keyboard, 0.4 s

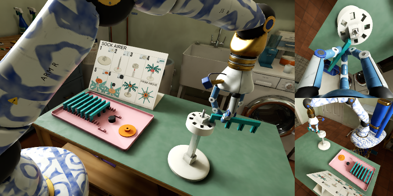R 246 285 388, 3 100 -4, 19 3 98, 5, tips 0 -14 146, 6 6 144, -7 6 144. Camera 514, 4 53 85, 100 -8 0

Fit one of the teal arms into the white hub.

> f12 w1 z4 thumb 0 1 -1 index 1 1 1 middle -1 0 1
